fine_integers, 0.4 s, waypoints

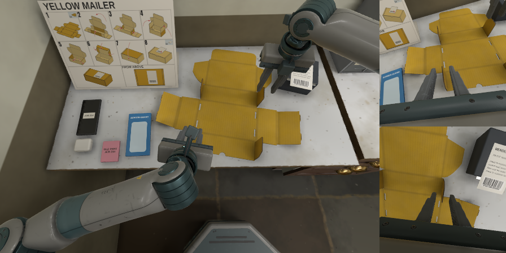R 748 -52 93, -1 1 -100, -19 -98 -1, 36. L 591 207 89, 68 -13 -72, -20 -98 0, 36. Base. Camera 383 211 636, 38 1 -92, -1 -100 -1
74790,-5201,9346,-31210,3009,102,3631,59120,20738,8877,28354,-2808,11449,3614,0,0,0

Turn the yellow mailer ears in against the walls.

74931,-5082,6720,-31223,3008,-29,3001,59118,20632,6315,27746,-2681,12706,3053,17,5,1
